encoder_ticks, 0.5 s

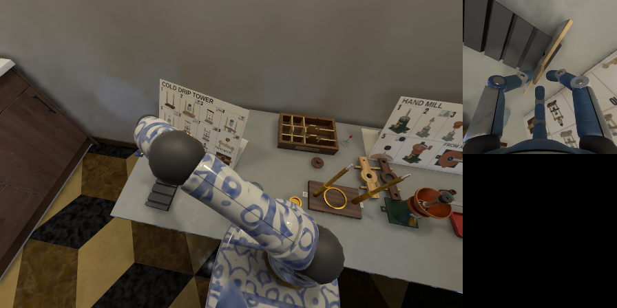R joints -77 57 -24 78 26 50 48, 318 494 87, 0 0 -100, 100 -4 0, 25, tips 0 -21 146, 18 11 146, -18 10 146. Torso joints 585. Base. Head 12 60. Camera 5 165 812, 49 10 -87, 21 -98 0
1174,2697,1778,2937,2345,2622,2598,25,0,-21,146,18,11,146,-18,10,146,585,0,0,2048,2183,2732

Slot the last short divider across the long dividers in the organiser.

1180,2716,1786,2937,2350,2602,2594,13,0,-14,146,12,7,147,-12,7,146,585,0,0,2048,2182,2731
